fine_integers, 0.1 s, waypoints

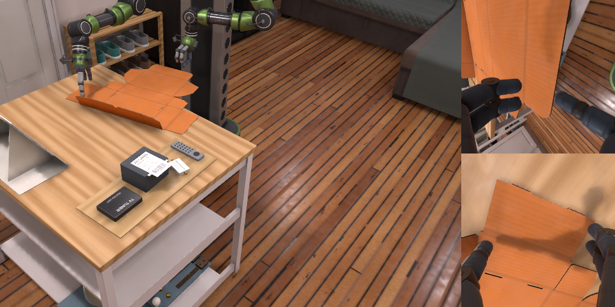R 604 -225 41, -1 0 -100, -88 -48 1, 120, tips 0 -68 147, 12 69 148, -12 69 148. L 227 36 33, 72 1 -69, -69 -1 -72, 36, tips 0 28 129, 12 -26 131, -12 -26 130. Base. Camera 1905 957 1051, -73 -28 -63, -40 91 6
60427,-22521,4124,26945,-16010,-136,11966,0,-6779,14683,1152,6907,14761,-1151,6887,14757,22656,3617,3295,-17550,17376,-7366,3643,0,2757,12933,1152,-2615,13079,-1151,-2576,13020,0,0,0

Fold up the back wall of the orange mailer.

60462,-22459,1840,26953,-16095,-129,11481,0,-6657,14512,1151,6707,14661,-1152,6586,14657,22591,3482,-145,-17491,17489,-7421,3656,0,2736,12926,1151,-2624,13070,-1151,-2495,13018,71,14,1
